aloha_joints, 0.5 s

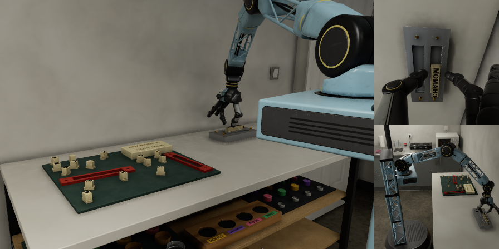R joints 34 63 -9 67 13 48 -35, 734 -532 81, 5 -1 -100, 98 -19 5, 38, tips 0 -32 176, 30 123 159, 0 29 178, -30 125 157. Torso joints 666. Base. Camera -106 765 395, 64 -74 -21, -75 -66 2
[0.592, 1.096, -0.158, 1.173, 0.222, 0.841, -0.617, 0.25, 0.000, -0.032, 0.176, 0.030, 0.123, 0.159, 0.000, 0.029, 0.178, -0.030, 0.125, 0.157, 0.666, 0.000, 0.000, 0.000]

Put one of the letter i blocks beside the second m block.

[0.495, 1.001, -0.139, 1.355, 0.206, 0.752, -0.600, 0.25, 0.000, -0.031, 0.176, 0.030, 0.124, 0.157, 0.000, 0.030, 0.178, -0.030, 0.125, 0.157, 0.665, 0.000, 0.000, 0.000]
